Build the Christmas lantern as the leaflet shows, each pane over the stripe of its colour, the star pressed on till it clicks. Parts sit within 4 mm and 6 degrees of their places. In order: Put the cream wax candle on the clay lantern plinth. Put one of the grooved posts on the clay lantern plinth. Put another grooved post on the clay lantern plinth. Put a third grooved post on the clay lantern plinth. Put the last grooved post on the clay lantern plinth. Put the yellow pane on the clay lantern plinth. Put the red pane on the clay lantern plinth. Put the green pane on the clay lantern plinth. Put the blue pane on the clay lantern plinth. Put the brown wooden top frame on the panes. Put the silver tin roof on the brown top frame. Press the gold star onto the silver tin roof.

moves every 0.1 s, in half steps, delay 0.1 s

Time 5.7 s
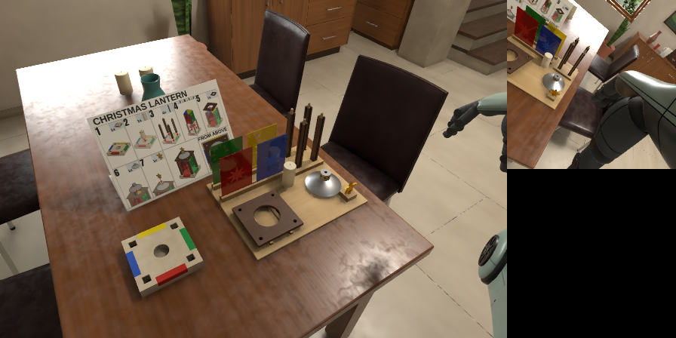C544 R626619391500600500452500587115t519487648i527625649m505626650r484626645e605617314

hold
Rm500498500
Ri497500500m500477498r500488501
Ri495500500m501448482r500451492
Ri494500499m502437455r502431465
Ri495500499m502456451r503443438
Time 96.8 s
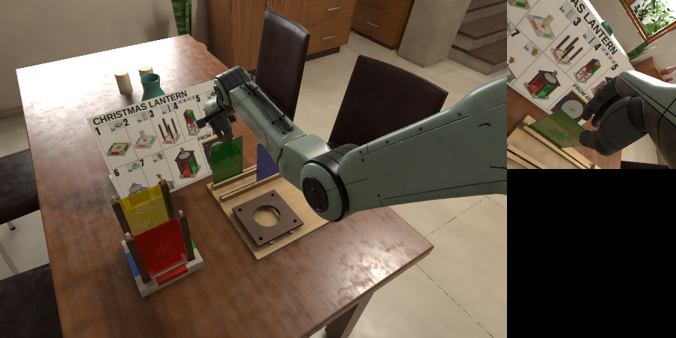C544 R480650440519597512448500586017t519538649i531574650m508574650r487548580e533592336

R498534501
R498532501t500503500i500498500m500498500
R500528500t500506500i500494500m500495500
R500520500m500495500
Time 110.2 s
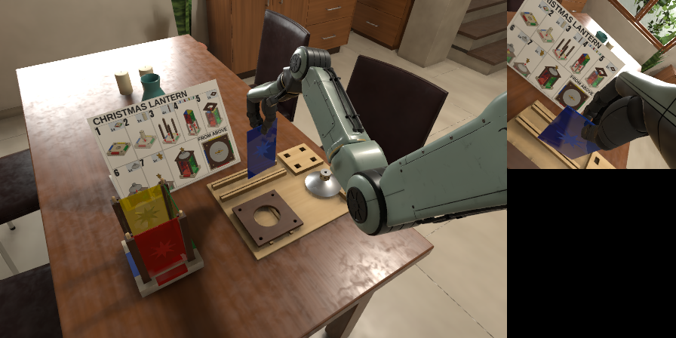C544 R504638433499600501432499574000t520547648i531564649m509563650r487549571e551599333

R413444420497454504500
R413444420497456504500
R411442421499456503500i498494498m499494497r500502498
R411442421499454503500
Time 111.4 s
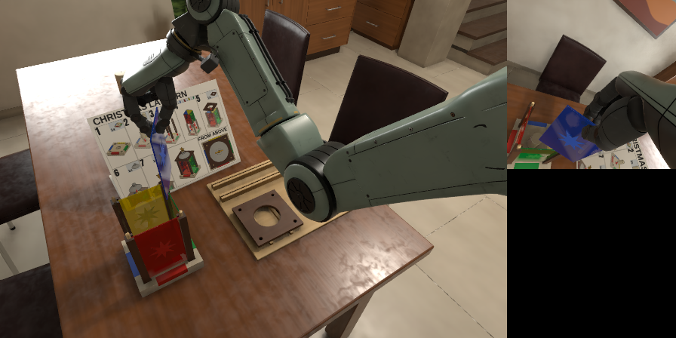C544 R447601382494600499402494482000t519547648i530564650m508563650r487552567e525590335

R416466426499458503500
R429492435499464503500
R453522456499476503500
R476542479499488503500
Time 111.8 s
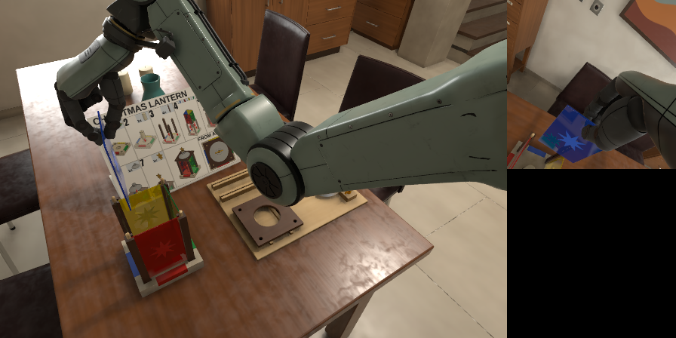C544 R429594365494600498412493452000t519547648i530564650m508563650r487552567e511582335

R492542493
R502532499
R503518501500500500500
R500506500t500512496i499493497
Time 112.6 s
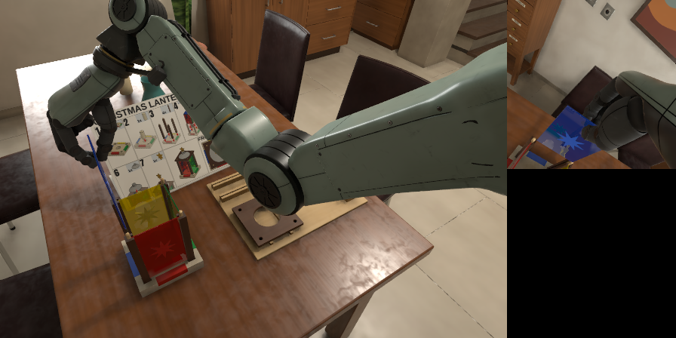C544 R426603363493600497415493448000t519546648i530564649m508563650r487552567e512583332

hold
hold
R501500497498498501500
hold
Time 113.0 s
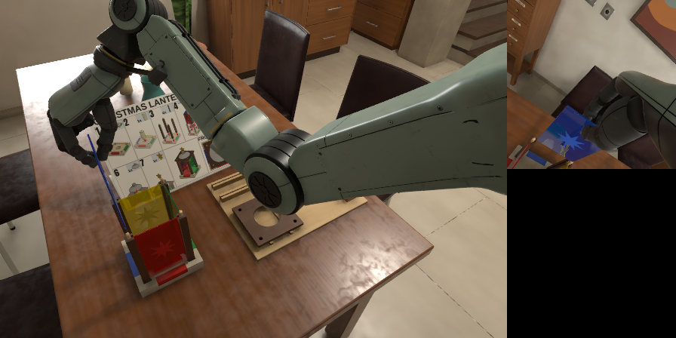C544 R426603363493600497415493448000t519546648i530564649m508563650r487552567e512583332

R501500497497498499500
R501502497
R500508500
R500514500
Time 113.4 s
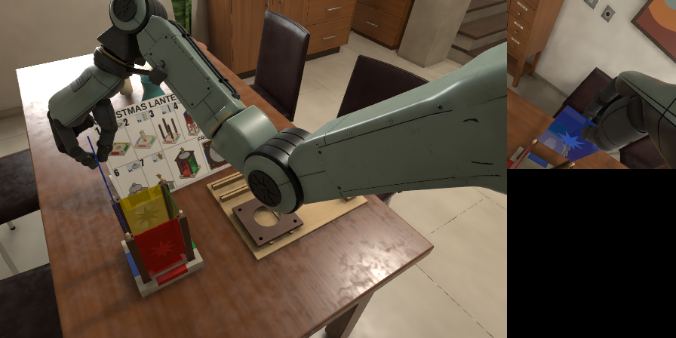C544 R426604362493600495416492447000t519546648i530564649m508563650r487552567e511583332

R502518499
R502518499
R502518499
R500518500
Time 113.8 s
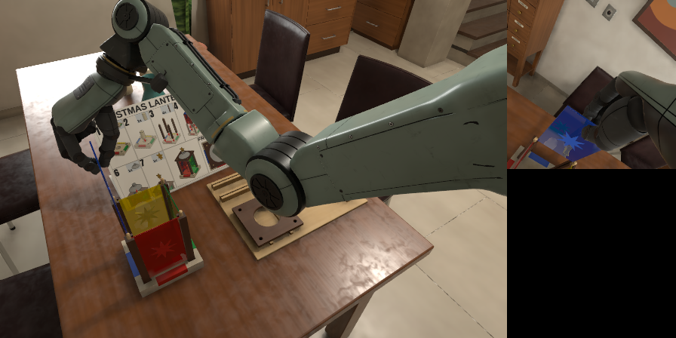C544 R426607362493600495416492446000t519546648i530564649m508563650r487552567e512584332

R500516500
R500512500
R502506499
R502502499
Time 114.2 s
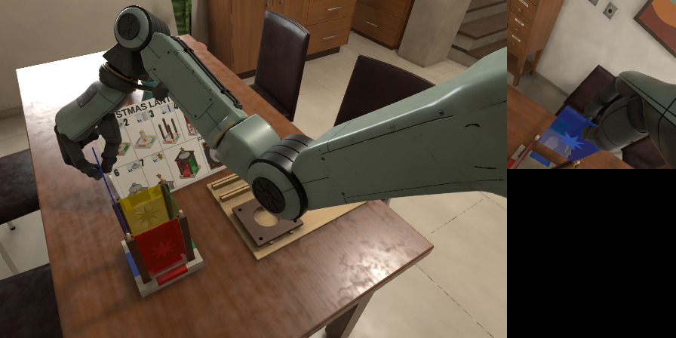C544 R426611362493600495416492447000t519546648i530564649m508563650r487552567e513585331

hold
hold
R499514503
R500532504
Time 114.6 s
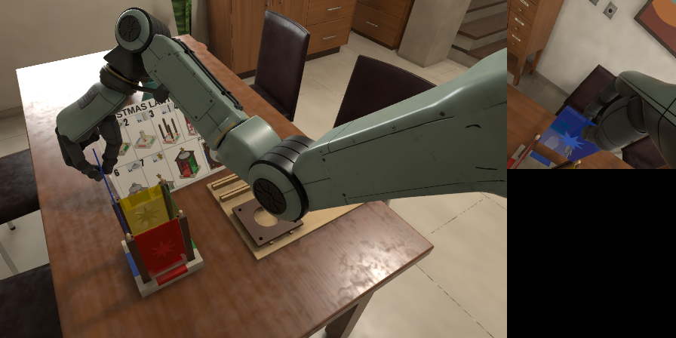C544 R426612362493600495416492446000t519546648i530564649m508563650r487552567e513585331

R500550504497500499500
R499560503
R500578500
R502594499
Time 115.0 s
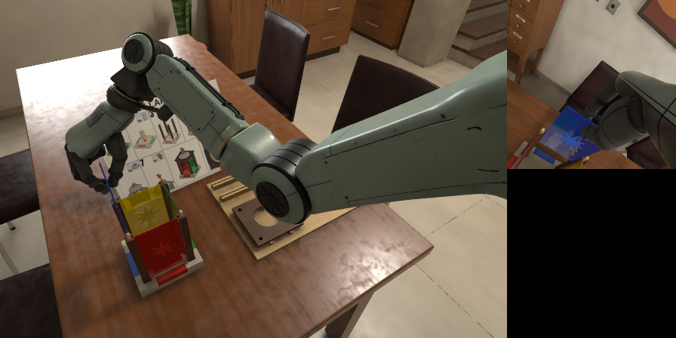C544 R426624363494600494416492446000t519546648i530564649m508563650r487552567e514586330

R502600499
R500594500501500502500
R500578500
R501558502
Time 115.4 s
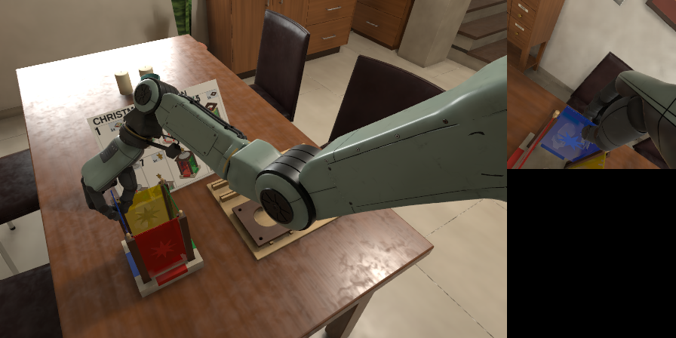C544 R426645363494600493416491446000t519546648i530564649m508563650r487552567e516588329

R502540499
R502526499
R500514500
hold
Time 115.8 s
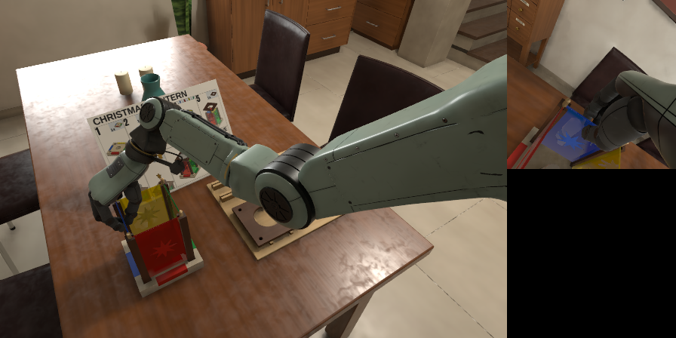C544 R426653363494600494416491446000t519546648i530564649m508563650r487552567e515588329

hold
hold
Rt499509497i499495498m500496498
R500496500t500503499i500498499m500498499
Rt500499500i500501500m500501500
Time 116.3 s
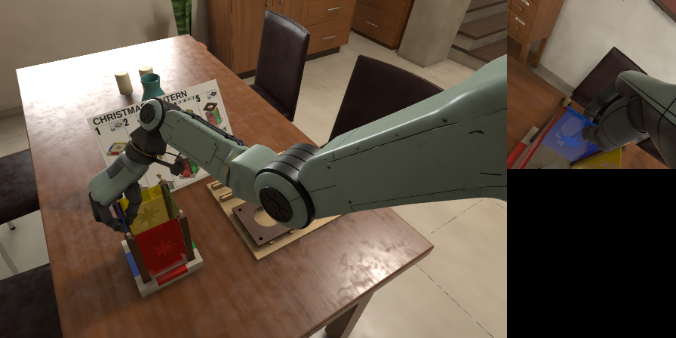C544 R426654363494600494416491446000t519546648i530564649m508564650r487552567e515588329

hold
R502496499t500499500i500501500m500501500
R502492499i500501500
R502478499t500497500i500503500m500503500
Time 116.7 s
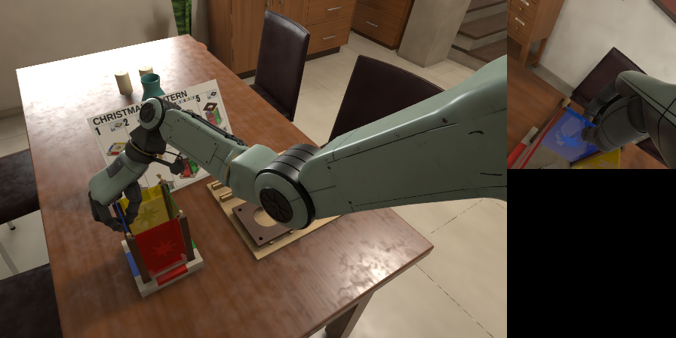C544 R426653363493600494416491446002t519544648i531566649m508566650r487552567e516588329

R503460501t500495500i500506500m500507500r500498504
R511434504500506500500m500507500r500498506
R523420506499512498500t500500501i500502501m500502500r500499506
R546440511499522498500t501497501i500503501m500503500r500499507
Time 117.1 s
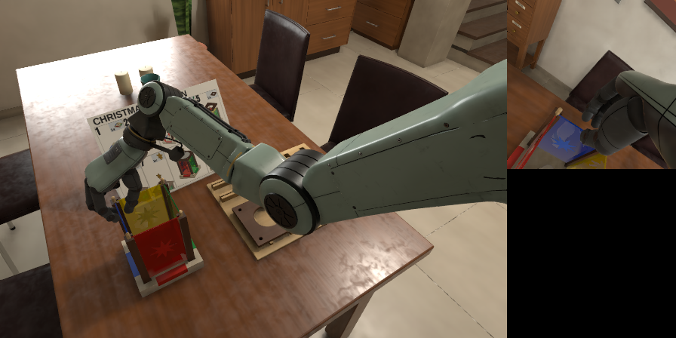C544 R428642363493600494414491449013t519540648i531571649m508572650r487550572e517590328

R569468517499532498500t501494500i500506500m500506500r500499506
R585490522500540496500t500491500i500510500m500509500r500498505
R601512528500550496500t500489500i500511500m500510500
R614532530500556496500t500489500i500511500m500511500
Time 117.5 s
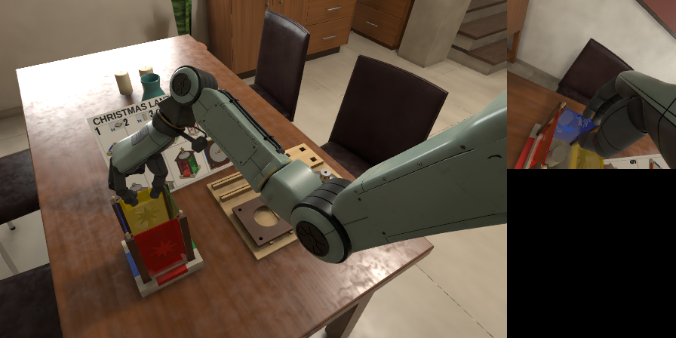C544 R443635368493600497404493473027t519533649i531580650m508580650r487548579e529598322

R618542530500558496500t500489500i500510500m500511500
R616542531500558496500t500492500i500508500m500508500
R616544531500556496500
R616546531502556495500
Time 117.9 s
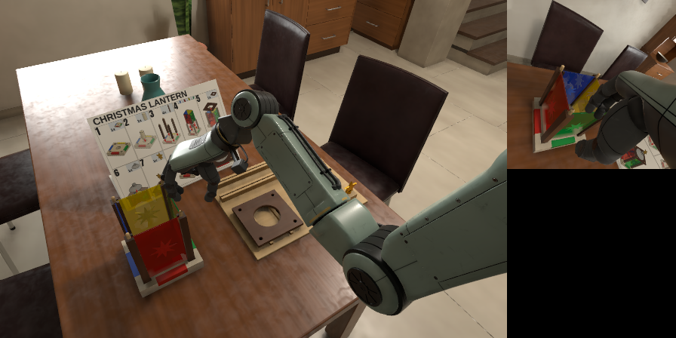C544 R469643375494600499402495517052t519521649i531592650m508592650r487548580e547608308

R616546531501558493500
R614546532502558495500
R612552531502556495500
R608562529502554495500
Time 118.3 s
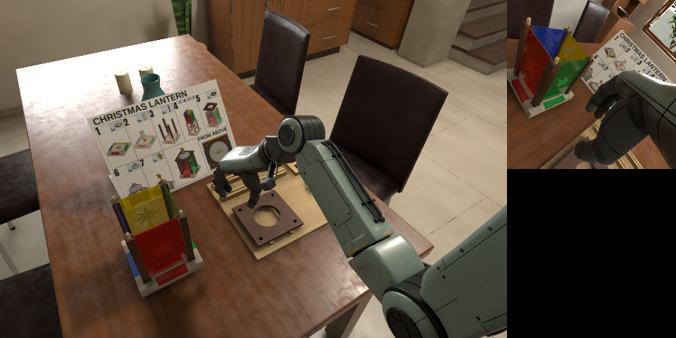C544 R494653382497600500418497557054t519520649i531593650m508593650r487548580e559611294

R602572530502550495500
R589584525502544495500
R567596518502534495500
R544592512502522495500
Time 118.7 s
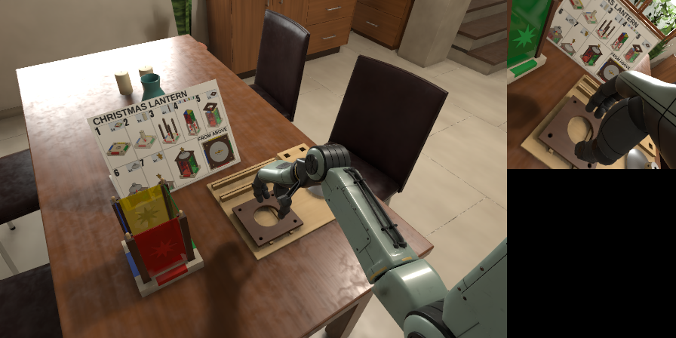C544 R513667388499600501440499580054t519520649i531593650m508593650r487548580e564612285

R522572504503510496500
R507546501
R502522499
hold
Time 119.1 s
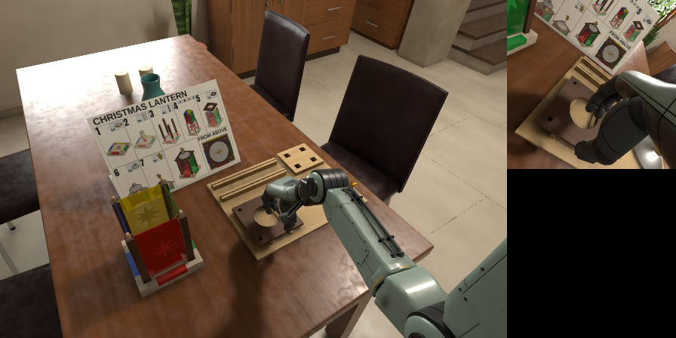C544 R519683389501600501448499585054t519520649i531593650m508593650r487548580e564612284

hold
R502518499
R502538499499500503500
R499550498
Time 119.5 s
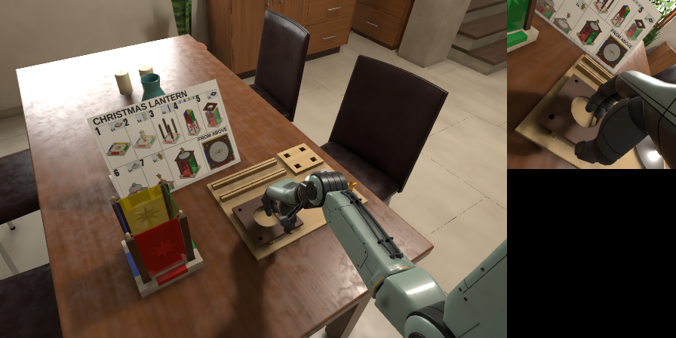C544 R519686389501600502448499585054t519520649i531593650m508593650r487548580e564612285

R500550500t500504500i500498500m500498500
R500540500501500502500t500507500i500495500m500495500
R500528500i500495500m500495500
R502514499t500505500i500495500m500495500
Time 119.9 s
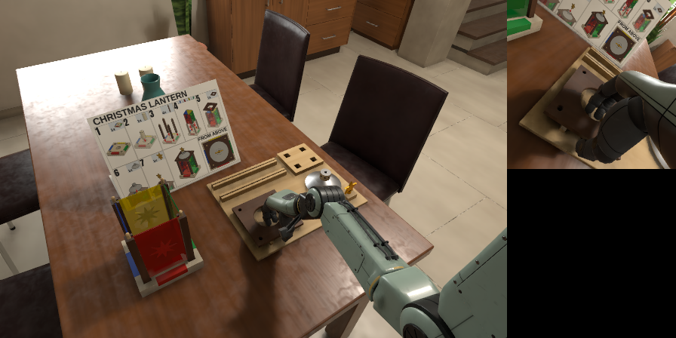C544 R519696389499600501448499585046t519525649i531589650m508589650r487548580e563612287

R502504499t500505500i500495500m500495500
Ri500495500m500495500
Rt500505500i500494500m500495500
Rt501509498i500496499m500496499r500501499
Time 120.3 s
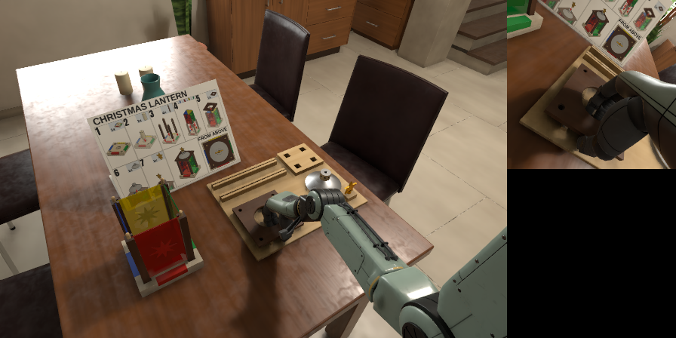C544 R519697389499600501448498585037t519528649i531585650m508584650r487548580e563612287

Rt502519495i499492498m500493497r500500497
Rt502526492i499489497m500489496r500500496
Ri499488497m499489496
Rt502525493i499486497m499487496r500500497
R500496500r500500497
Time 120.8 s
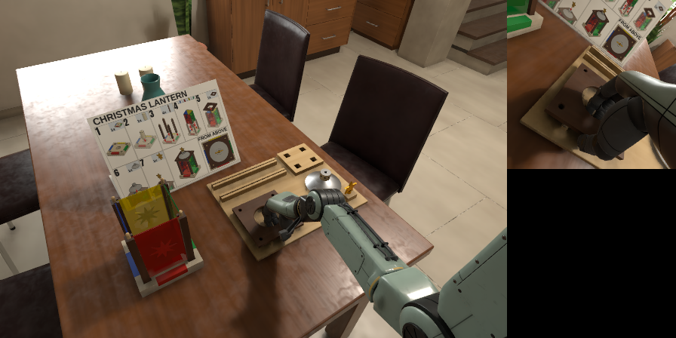C544 R519697389499600501448498585033t520531649i531584650m509584650r487548576e563612287

R500492500r500500497
R500478500r500501497
R498456501r500501497
R493422499
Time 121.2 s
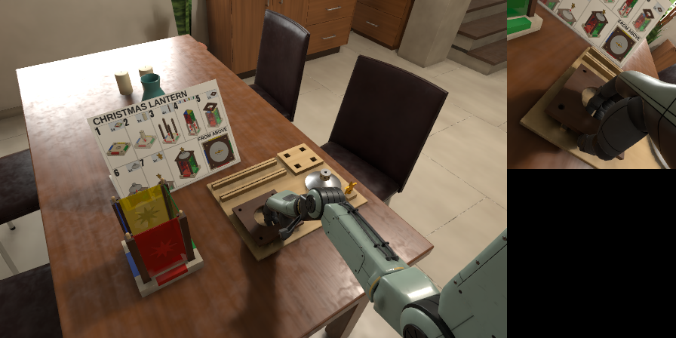C544 R519694389499600501448499585033t520531649i531583650m508583650r487549572e563612287

R487394496r500501497
R477382489
R465380484
R450384480m499487495r500502499
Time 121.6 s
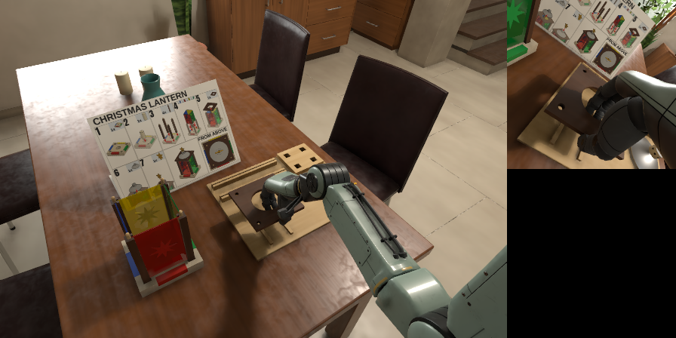C544 R516673388500600502448498585033t520531649i531583650m508583650r487550568e565612282

R436394474
R421406468
R408416463
R398432457
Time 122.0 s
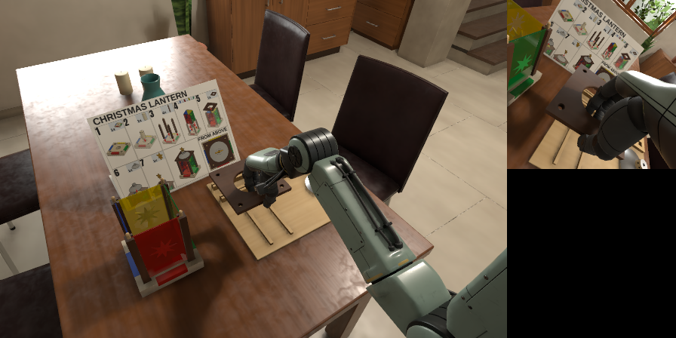C544 R503650382500600502448498586033t520531649i531583650m508583650r487552567e564612284

R390444454
R387452453
R387454453
R386458452
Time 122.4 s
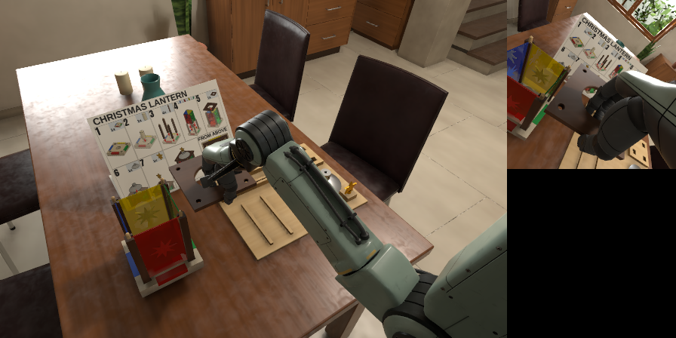C544 R480637372500600502448498586033t520531649i531583650m508583650r487552567e557611292

R387464453
R395482456501500502500
R409504461
R439530472
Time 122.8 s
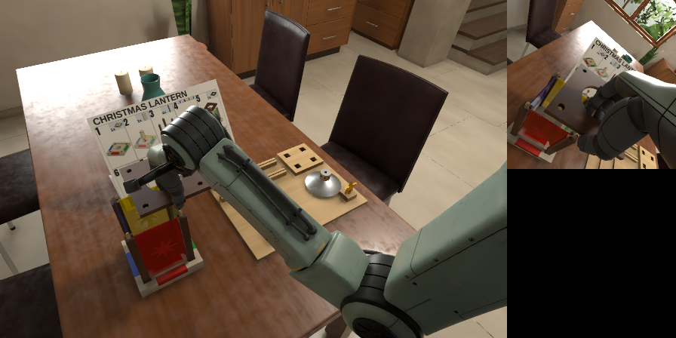C544 R456630362500600502449498586033t520531649i531583650m508583650r487552567e543609297

R471546487
R491544496
R500530500
R503516501
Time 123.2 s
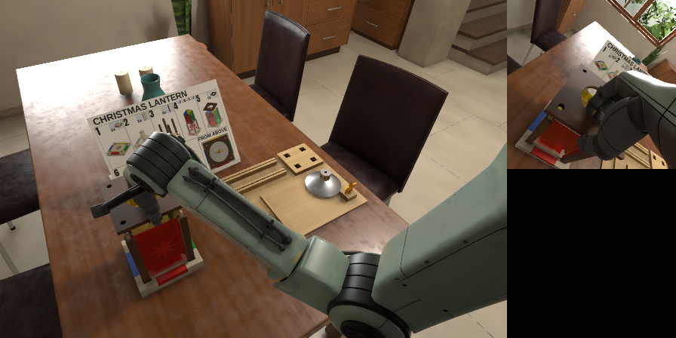C544 R447638358500600502448498586033t520531649i531583650m508583650r487552567e540608297

hold
hold
hold
R500500500499500503500
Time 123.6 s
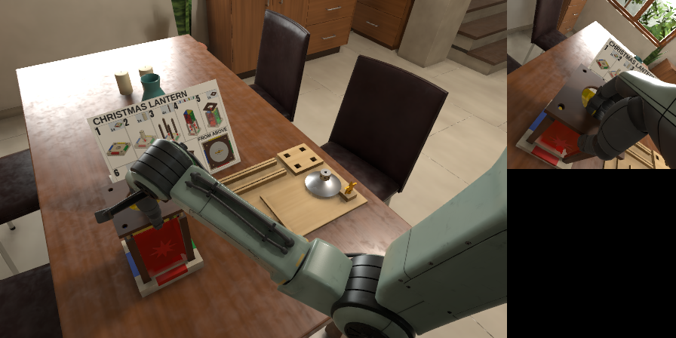C544 R447641358499600502448498586033t520531649i531583650m508583650r487552567e540608296

R498502501
R498510501499500503500
R498520501
R500522500
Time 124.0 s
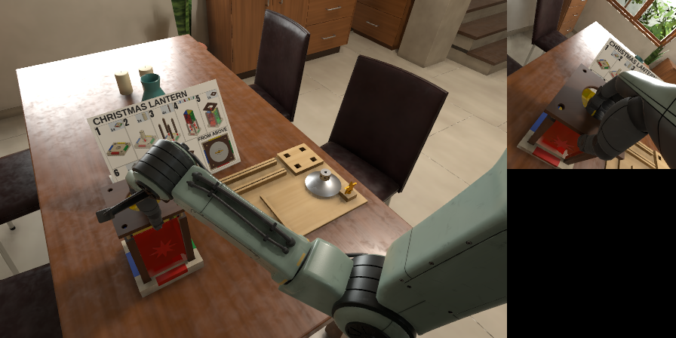C544 R446642358498600501448498586033t520531649i531583650m508583650r487552567e541609296

R502520499
R502520499
R502522499
R500512500
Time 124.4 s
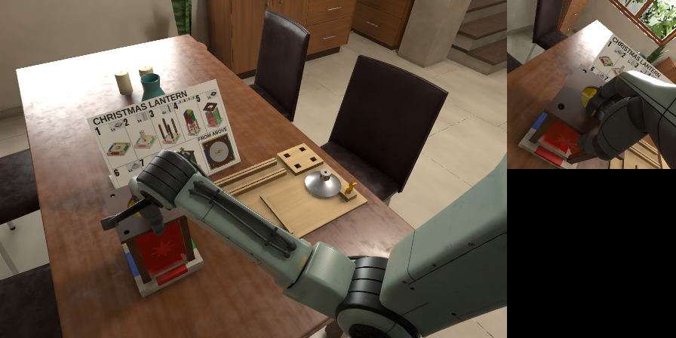C544 R446647358498600501448498586033t520531649i531583650m508583650r487552567e542609296

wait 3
Rt502519495i499490498m499490497
Rt501507499i500497499m500497499
Rt500499500i500501500m500501500
R500498500
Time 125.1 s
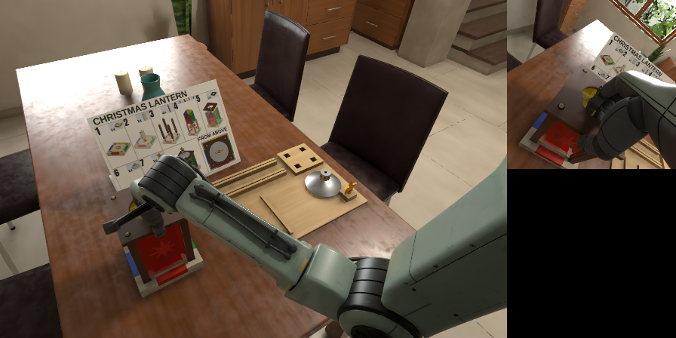C544 R446648358498600501448498586035t520530649i531584650m509584650r487552567e542609296

R500496500
R500492500t500500499i500501500m500501500
R500476500t500498500i500503500m500503500
R503460501t500493500i500507500m500507500r500498503
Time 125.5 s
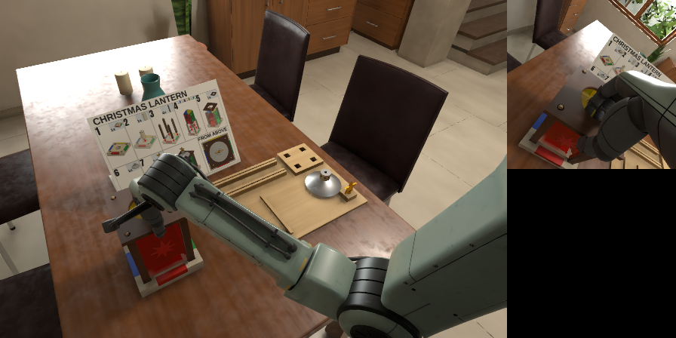C544 R446647358498600501448498586038t520528649i531586650m509586650r487552567e542609296

R513444507t500492500r500497507
R528440520499500498500t500498500i500499500m500499500r500497508
R555464539t500499500i500499500m500499500r500499507
R582496557t500501500r500500505
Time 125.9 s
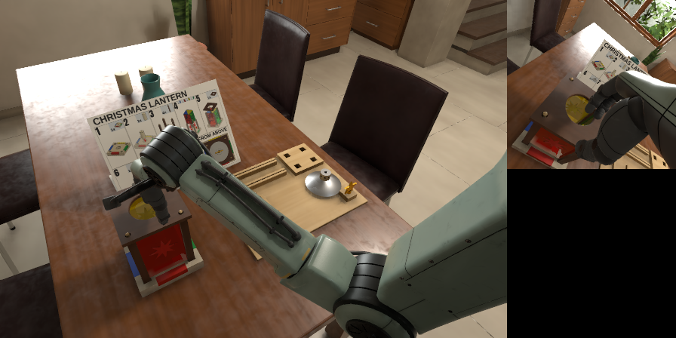C544 R451635361497600501448497586048t520522649i531590650m509590650r487548575e541609297

R598520567
R602532570r500500502
R602538570499502498500
R599538569
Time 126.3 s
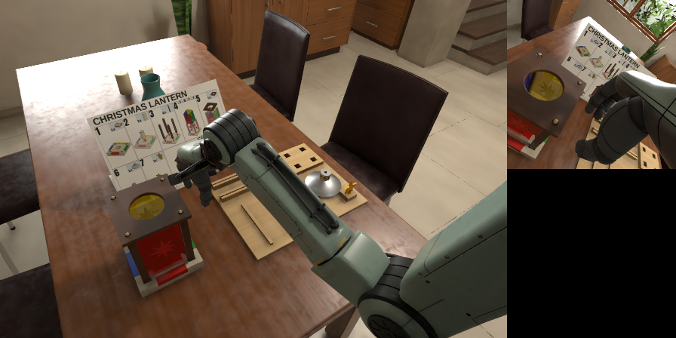C544 R472640376498600500448499586048t520523649i531590650m509590650r487549579e551610296

R599538569
R600538571502502499500
R600538571
R602538570501502497500
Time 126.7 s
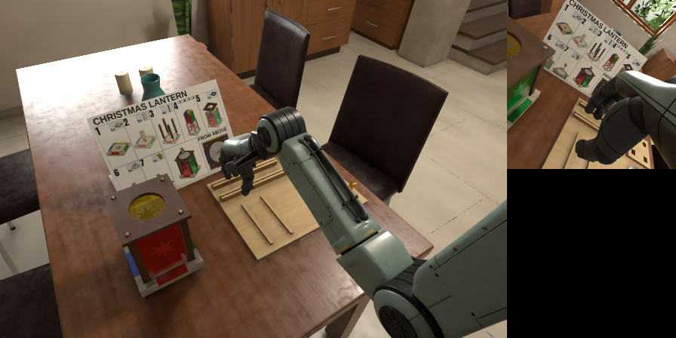C544 R494649392498600500449499586048t520523649i531590650m509590650r487549579e557611296

R599538569
R599538569
R600538571
R600536571501502497500
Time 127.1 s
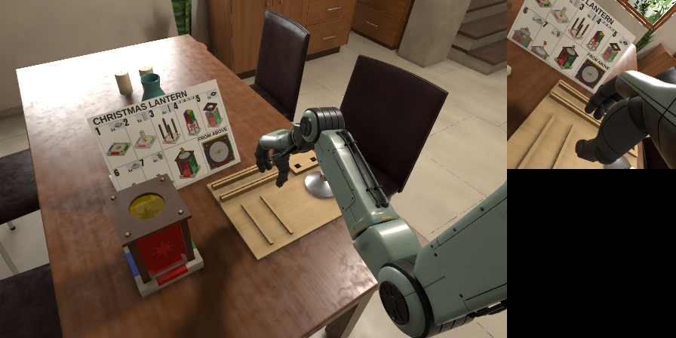C544 R516657407499600500449500586048t520523649i531590650m509590650r487549579e559610301

R600536571
R600536571502502499500
R599536569502502499500
R599536569501502497500
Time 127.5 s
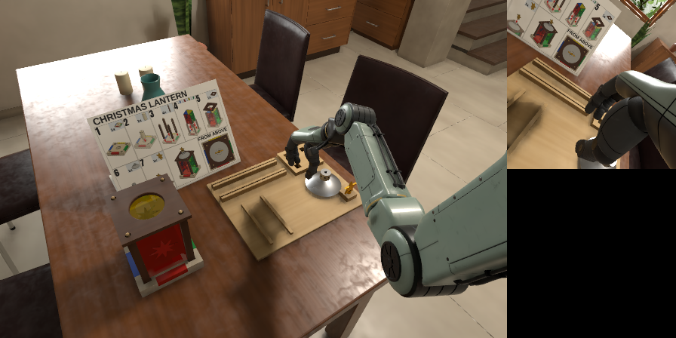C544 R536664421499600499450500587048t520523649i531590650m509590650r487549579e562608312

R593536565
R582536557
R555536538
R528532520
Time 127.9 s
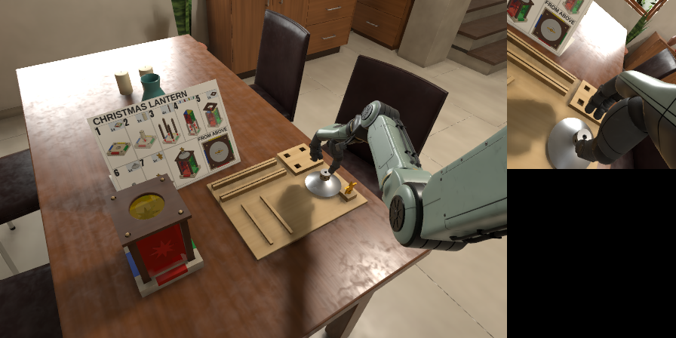C544 R558674437499600499451500587048t520523649i531590650m509590650r487549579e568602328

R508520507
R500506500502502499500
hold
hold
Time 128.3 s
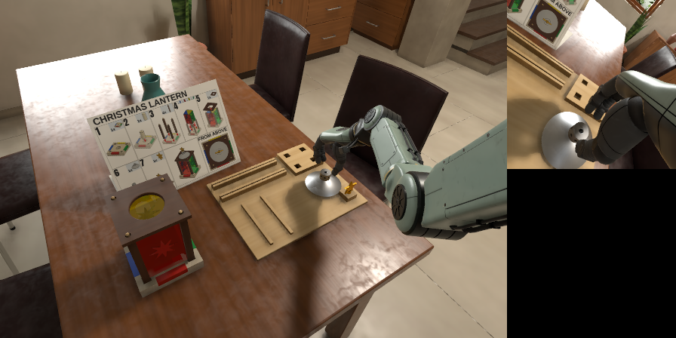C544 R560677438500600500451500587048t520523649i531590650m509590650r487549579e570600331

R498514501
R498528501
R498532501
R498530501t500502500i500497500m500497500
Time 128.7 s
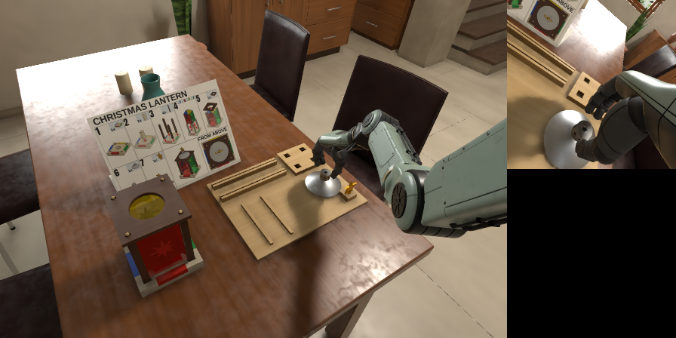C544 R560682438500600500451500587048t520523649i531590650m509590650r487549579e569600332

R499528498t500505500i500493500m500494500
R501522497
R500512500t500504500i500493500m500494500
Rt500504500i500493500m500494500
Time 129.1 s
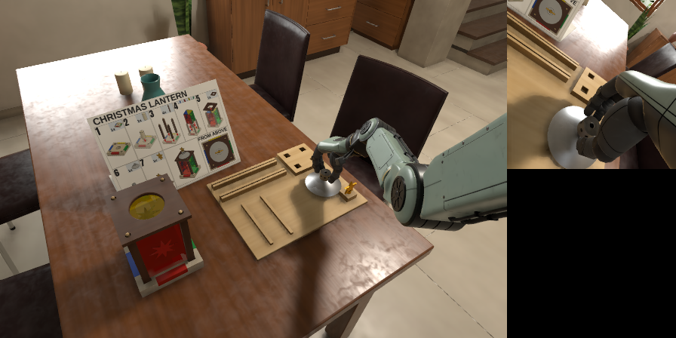C544 R560687438500600500451500587038t520527649i531584650m509584650r487549579e570599334

Rt500504500i500493500m500494500
Rt500504500i500493499m500494499
Rt500504500i500493499m500497499
Rt500504499i500497499m499497499
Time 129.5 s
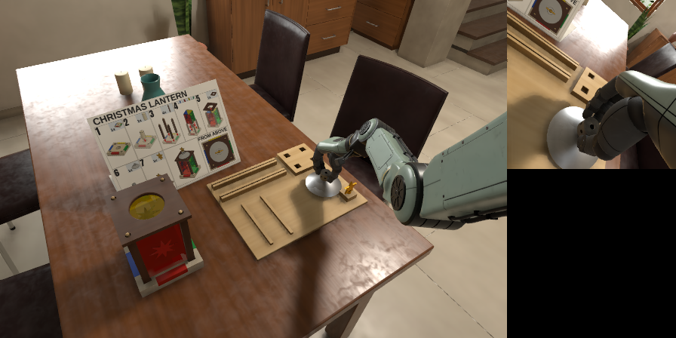C544 R559687438500600500451500587028t520530649i531576650m509578650r487549579e570598335

Rt501512497i499495498m499495498r500500497
Rt501518495i498492497m499491497r500500496
Rt502519495i498491497m500490496
R500496500i498490497r500500497
